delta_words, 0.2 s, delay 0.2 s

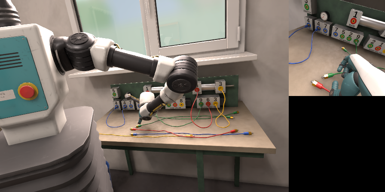R -84 434 905, -39 91 12, 28 -1 96, 15, tips 17 26 107, 17 68 108, 7 44 74, -10 40 66, -22 39 60. Base. Camera 478, -4 29 96, 99 14 0

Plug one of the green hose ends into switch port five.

R left 7 down 1 near 7 ccw 3 tipleft 1 open 1t500500500i500501500m500500500l500500500 B500500500
